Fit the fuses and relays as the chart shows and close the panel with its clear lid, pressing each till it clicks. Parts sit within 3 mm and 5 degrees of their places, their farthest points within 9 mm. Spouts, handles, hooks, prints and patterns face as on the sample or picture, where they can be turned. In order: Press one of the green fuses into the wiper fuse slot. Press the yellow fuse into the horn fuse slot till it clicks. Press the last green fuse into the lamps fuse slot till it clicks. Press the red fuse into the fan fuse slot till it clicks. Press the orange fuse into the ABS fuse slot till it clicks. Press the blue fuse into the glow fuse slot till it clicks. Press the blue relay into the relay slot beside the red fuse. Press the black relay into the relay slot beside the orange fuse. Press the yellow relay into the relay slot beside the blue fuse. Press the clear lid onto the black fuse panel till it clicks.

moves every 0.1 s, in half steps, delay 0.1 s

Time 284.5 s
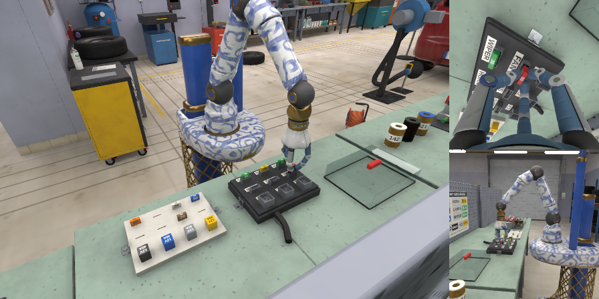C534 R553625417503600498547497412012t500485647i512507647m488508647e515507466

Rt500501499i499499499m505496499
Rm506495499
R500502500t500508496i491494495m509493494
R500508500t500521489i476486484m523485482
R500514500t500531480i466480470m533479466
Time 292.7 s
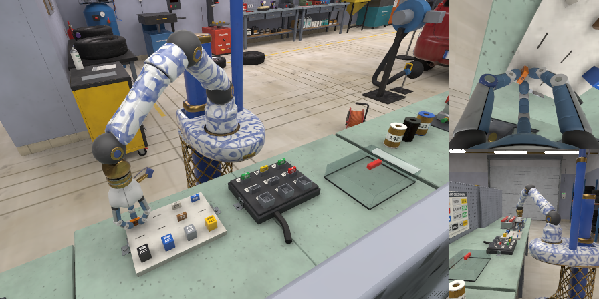C534 R428637372499600500547500412016t500485647i514508648m486508647e470531428

Rt500504498i495496497m505497498
Rt500505498i495496498m505496498
Rt500505497m504496497
Rt500505497i497496498m503496498
R500496500t500504498i500498499m500498499
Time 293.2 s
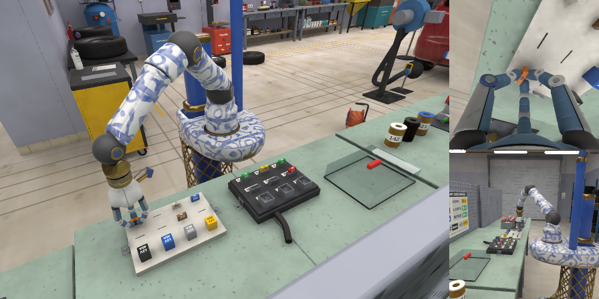C534 R428637372499600500547500412011t500486647i511507647m489507647e470531428

R500480500i502498500m499498500
R502460501t500503499i502499500m498499500
R515438506i502499500
R532424512
R559436519m499498501
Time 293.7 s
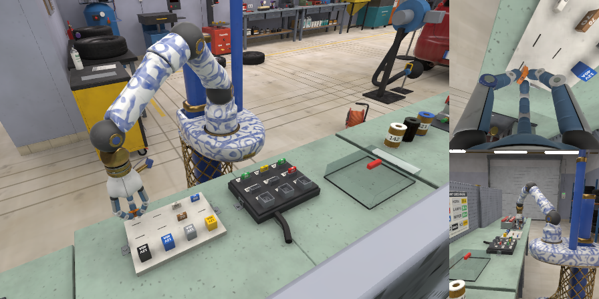C534 R430626373499600499547500412012t500486647i512508647m488508646e472527431

R586462529
R597484532
R602496532
R602500532
R603500534
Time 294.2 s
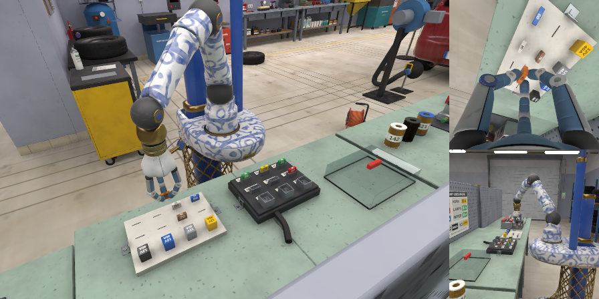C534 R455619381499600499547500412013t500486647i512508647m488508647e485514443

R601500533
R601500533
R602500532
R600498531
R604500532
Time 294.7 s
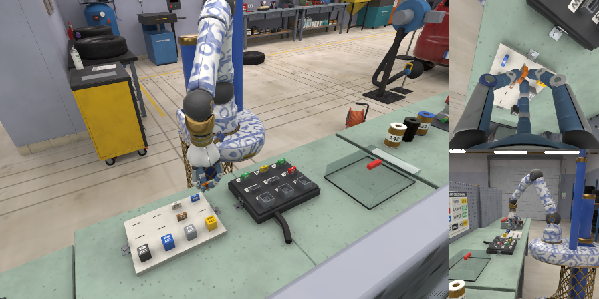C534 R484619390499600499547500412013t500486647i512508647m488507647e495508454

R601500533502498496500
R601500533
R603500534503500499500
R602500532
R602500532
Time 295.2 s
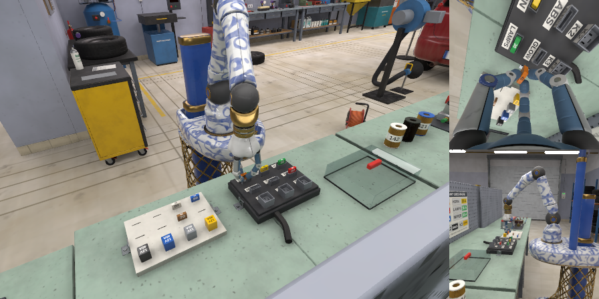C534 R509619399499600500548500412013t500486647i512508647m488507647e501505462

R594502530
R588506528
R565512520
R538516512e522506499
R515510505
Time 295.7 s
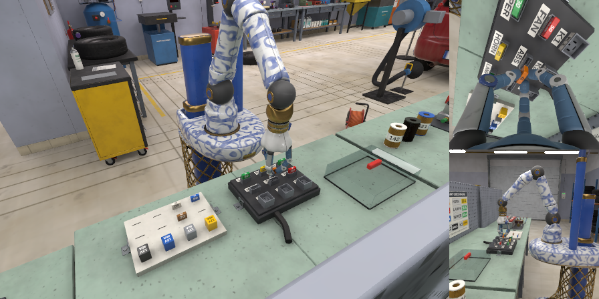C534 R535621407499600501548501412013t500486647i512508647m488507647e508506464

hold
hold
hold
hold
R500504500496498498500
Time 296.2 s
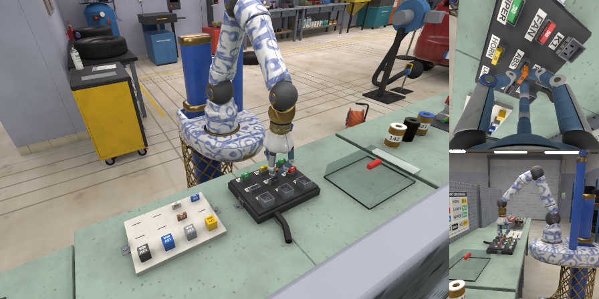C534 R536622407500600501548501412013t500486647i512508647m488507647e510506464

R500508500493496497500
R499510502494496499500
R497510501
R500512500500500500500
R500510500
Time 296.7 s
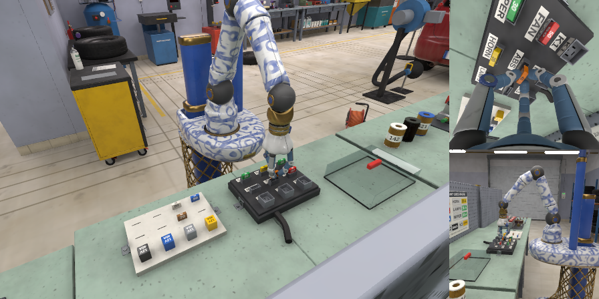C534 R536624407501600497550497413013t500486647i512508647m488507647e510506464

R500506500
hold
hold
Rt500501500i498498500m502499499
R500502500i496497500
hold
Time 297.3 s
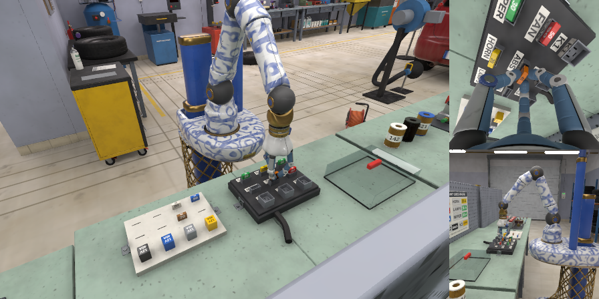C534 R536625407501600497549497413013t500486647i512508647m488507647e511507463

Rt500501500i495496500
Ri495496499
R498502499t500501499i494495499
R498508499t500508496i491494494m508495495
R500514500t500521489i477485482m522486484
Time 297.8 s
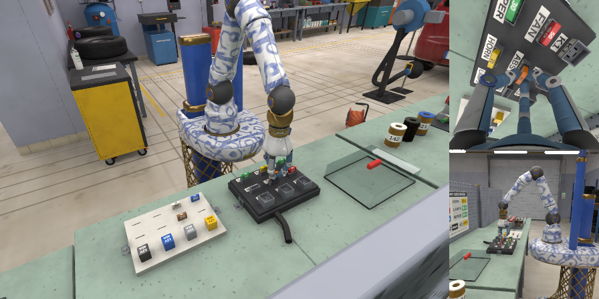C534 R536626407501600497549497413010t500484648i508506648m490507647e511507463

R500518500t500531480i468479467m533480470
R500520500t500533477i467478463m533480467
R500522500i467478464
R500526500t500531479i468477465m532479468
Ri468478465
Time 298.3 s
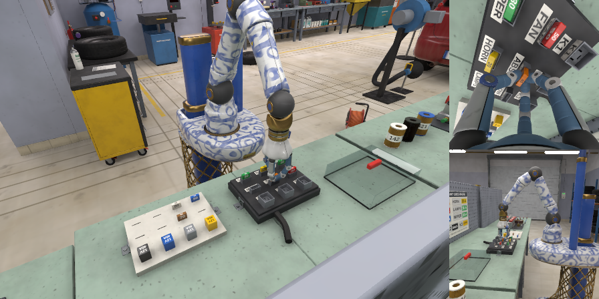C534 R536629408501600497549497413003t500488646i504506645m494506644e512508461

Ri468478466
hold
hold
R498510499t500517491i481487486m518488487
R498502499t500499500i499500500m501500500
Ri501500500m499500500
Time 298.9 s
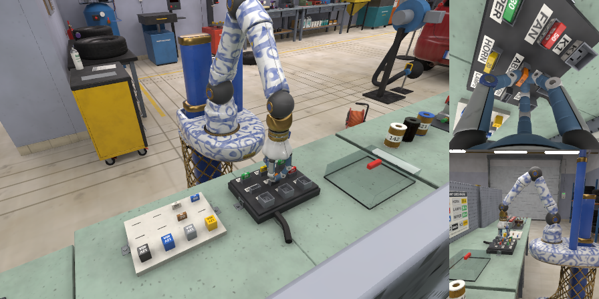C534 R536629408501600497549497413003t500487646i504506645m494506644e512508461

Rt500499500i501500500m499500500
Rt500499499i501501499m499500499
R500498500t500498500i502501500m498501500
R501482498504502500500t500491500i513506501m491504501
R502464495506504501500t500491500i516506501m490504501
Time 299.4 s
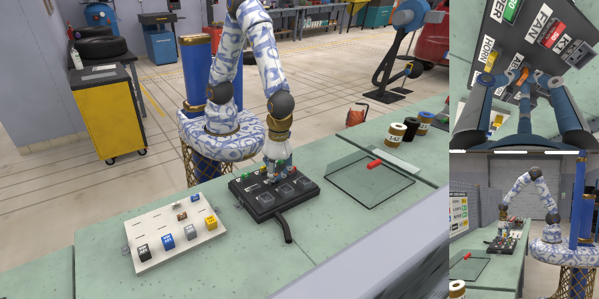C534 R536628407501600498549497413010t500483646i507508645m491508645e512508461

R507472484t500494500i514504501m491503501
R514492473t500499500i506501501
R511508481
R505518493m499500501
R500524500
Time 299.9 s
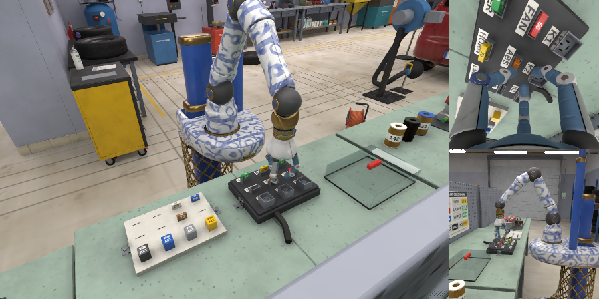C534 R538625403501600500548500412030t500477646i520512646m481511646e513508460

R500534500t500500501
R501532498t500498503
R502530495t500496505
Rt500494506
Rt500492507
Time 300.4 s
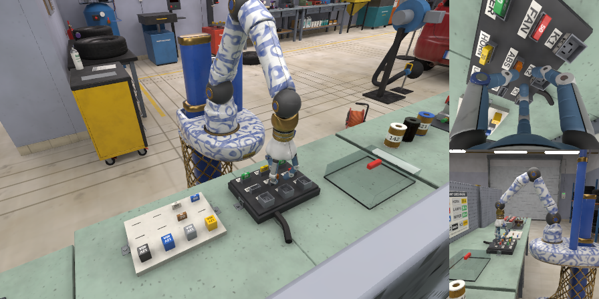C534 R538626404500600501548501412026t500482642i520512646m481511647e514509458

R503526493t500491507
R503514493t500490508
R501500494t500490507
R495486496t500490506
R481476498
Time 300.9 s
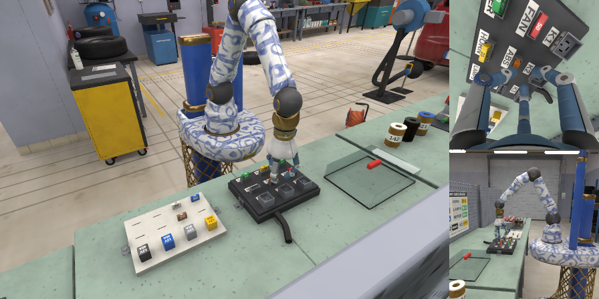C534 R538624403500600501548501412030t500476649i520512646m481511647e513509459

R450470495t500500499
R421476491t500505496
R403488488t500506496
R396498489
R394500488
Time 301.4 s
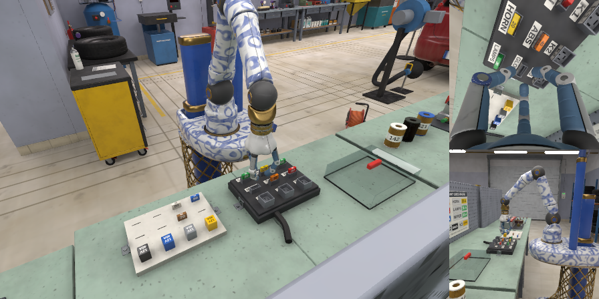C534 R519619401501600500548499412030t500476647i520512646m481511647e505505463

R394500488
R394500488
R394502488
R395504486
R397508485
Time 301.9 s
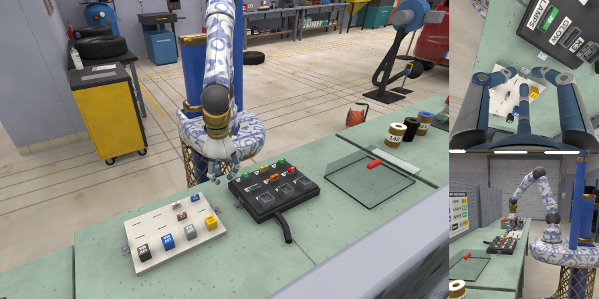C534 R489619398501600500548499412030t500477647i520512646m481511647e497505461

R411528489
R429548493
R459550495
R484538497498502504500
R497520501
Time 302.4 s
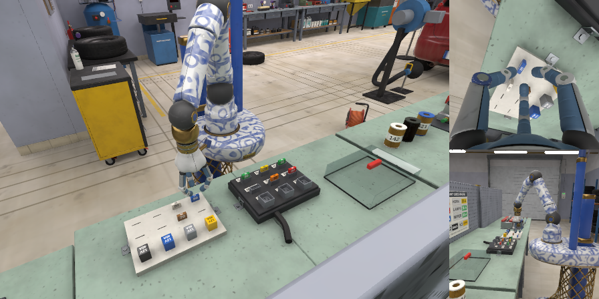C534 R470629395501600500548500412030t500477647i520512646m481511647e491509451

hold
R500500500500500500500
hold
R500502500
R500516500
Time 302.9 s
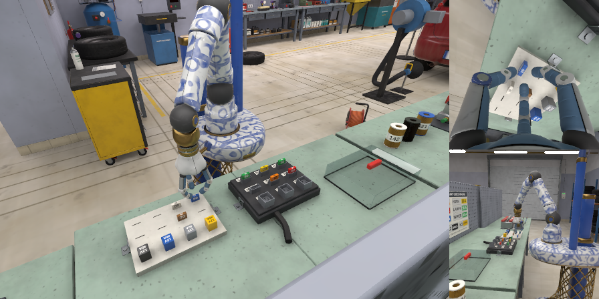C534 R470630395500600500547500412030t500477647i520512646m481511647e491510450

R498528499
R499528497
R500524500
R500514500
hold
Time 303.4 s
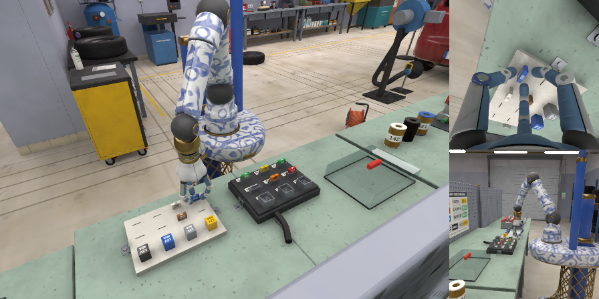C534 R470637395500600500547500412030t500477647i520512646m481511647e491513445

R500500500
hold
Rt500503501i498498501m503499501
hold
Rt500503501i497498501
Rt500505500m503498500
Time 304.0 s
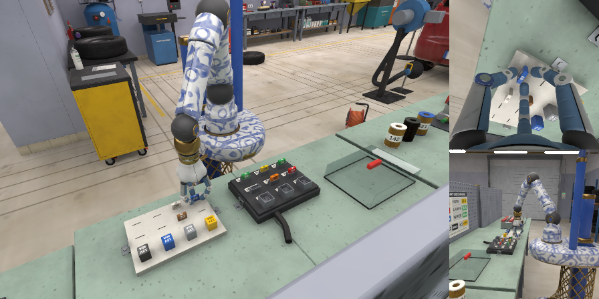C534 R470637395500600500547500412026t500479648i519510647m483511648e491513445

Rt500506499i497499500m504497499
Rt500506499i497498500
Ri496498500m504498499
Rt500502499i496498499
Rt500503498i495497498m504498499
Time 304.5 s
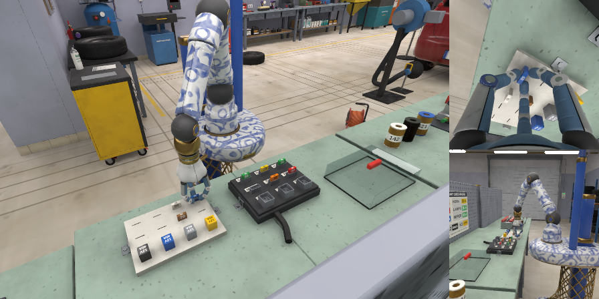C534 R470637395500600500547500412016t500485648i515509648m487508647e491513445

Ri495497498m504497499
Rt500504497i495496497m503496498
Rt500505497m503495498
Ri496496498m502495498
R500496500t500503499i500498500m500498499
